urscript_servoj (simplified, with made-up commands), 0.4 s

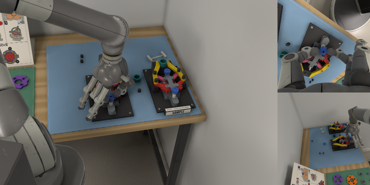R joints -45 60 -76 124 47 78 131, 473 -99 864, -3 3 -100, -74 67 5, 22, tips 0 -25 158, 30 108 170, 0 20 160, -30 99 175. Torso joints 734. Base. Camera -263 -258 1658, 70 6 -71, 14 -99 5
servoj([-0.7903, 1.0460, -1.3306, 2.1613, 0.8202, 1.3562, 2.2835])
rq_move(219)
set_thumb([0.000, -0.025, 0.158])
set_index([0.030, 0.108, 0.170])
set_middle([0.000, 0.020, 0.160])
set_ring([-0.030, 0.099, 0.175])
set_torso([0.734])
set_base([0.000, 0.000, 0.0000])

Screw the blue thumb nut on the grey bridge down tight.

servoj([-0.7580, 0.9195, -1.2362, 2.1568, 0.7496, 1.1880, 1.8057])
rq_move(206)
set_thumb([0.000, -0.027, 0.157])
set_index([0.030, 0.113, 0.167])
set_middle([0.000, 0.025, 0.160])
set_ring([-0.030, 0.106, 0.171])
